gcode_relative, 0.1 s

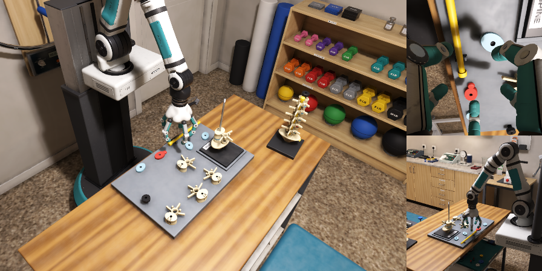R 435 -57 95, 3 -6 -100, 43 -90 7, 89, tips 0 -57 147, 48 -16 147, 29 41 147, -29 41 146, -48 -16 147. Base. Camera 943 -790 921, -35 65 -68, 84 54 8

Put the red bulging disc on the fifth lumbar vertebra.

G91 G1 X-2.6 Y-9.6 Z-2.1 A0.7 B0.2 C-6.9 S80.5
M100 (thumb) 0.0 1.0 0.0
M100 (index) -1.0 1.1 0.0
M100 (middle) -0.4 -1.5 0.0
M100 (little) 2.0 0.8 0.0
